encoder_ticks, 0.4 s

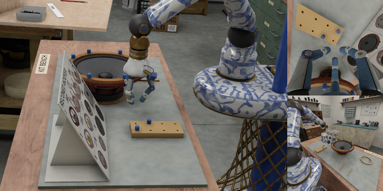R joints -55 39 -35 93 25 57 15, 488 256 131, 0 0 -100, 100 -5 0, 28, tips 0 -22 146, 19 11 147, -20 11 147. Torso joints 578. Base. Camera 660 1609 796, -13 -89 -43, -99 11 7
1419,2487,1652,3105,2333,2691,2223,28,0,-22,146,19,11,147,-20,11,147,578,0,0,2048

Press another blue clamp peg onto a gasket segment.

1408,2576,1698,3078,2372,2627,2255,29,0,-22,146,19,11,146,-20,11,146,578,0,0,2048
